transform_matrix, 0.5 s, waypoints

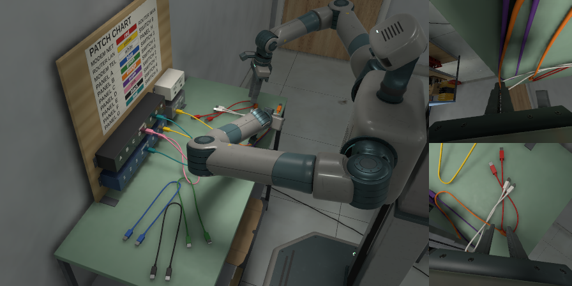R 508 -379 69, 11 7 -99, 46 -89 -1, 34. L 391 -314 39, -11 -83 -54, 99 -14 0, 4. Base. Camera 211 977 1054, 24 -70 -67, -94 -34 2
right matrix: 0.882 0.457 0.113 0.508 0.451 -0.890 0.072 -0.379 0.133 -0.012 -0.991 0.069; gripper: 0.034
left matrix: 0.076 0.991 -0.113 0.391 0.536 -0.136 -0.833 -0.314 -0.841 0.003 -0.542 0.039; gripper: 0.004
base: 0.000 0.000 0.000

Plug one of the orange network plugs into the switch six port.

right matrix: 0.993 0.095 0.069 0.456 0.085 -0.987 0.134 -0.348 0.080 -0.127 -0.989 0.085; gripper: 0.037
left matrix: 0.077 0.991 -0.112 0.391 0.536 -0.136 -0.833 -0.314 -0.841 0.004 -0.541 0.039; gripper: 0.000
